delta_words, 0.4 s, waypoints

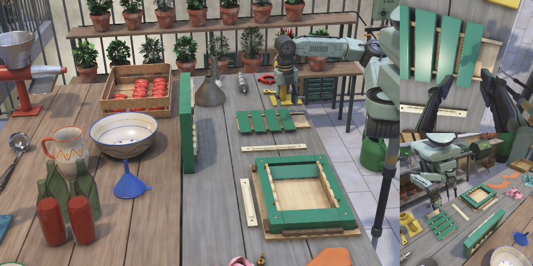R 317 876 1754, 7 100 1, 97 -7 22, 54. Base. Camera 1848, -2 50 87, 100 5 0

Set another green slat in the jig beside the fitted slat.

R right 7 down 39 away 63 cw 11 tipleft 4 B500500500
